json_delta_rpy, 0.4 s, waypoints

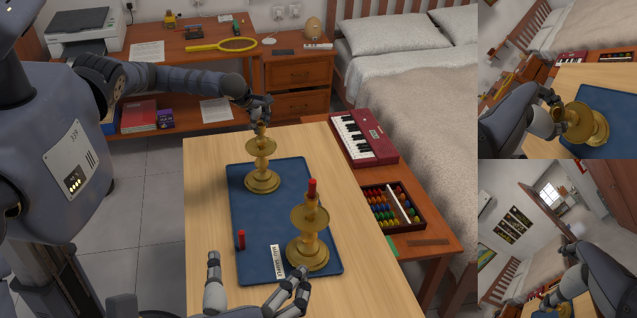R 520 -209 557, 6 98 -19, 100 -6 -2, 96, tips 15 -12 123, 21 106 124, 4 106 125, -13 107 122, -28 104 102. L 388 520 251, 1 0 -100, -36 -93 -1, 28, tips 16 -23 124, 24 -66 126, 6 -66 125, -10 -42 56, -22 -41 51. Camera 592 -514 1005, -20 74 -64, 98 21 -6

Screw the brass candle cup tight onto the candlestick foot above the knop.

{"right": {"position": {"x": 0.0, "y": -0.2, "z": -0.1}, "rotation": {"roll": 0.0, "pitch": 0.0, "yaw": -0.1}}, "left": {"position": {"x": 0.5, "y": -0.3, "z": -4.4}, "grip": 0.14, "thumb": {"thumb_x": 2.8, "thumb_y": -24.1, "thumb_z": -7.1}, "index": {"index_x": -3.0, "index_y": 15.0, "index_z": -4.0}, "middle": {"middle_x": 1.0, "middle_y": 10.0, "middle_z": -4.0}, "ring": {"ring_x": -1.0, "ring_y": -1.0, "ring_z": 0.0}, "little": {"little_x": 0.6, "little_y": 0.8, "little_z": 0.7}}}
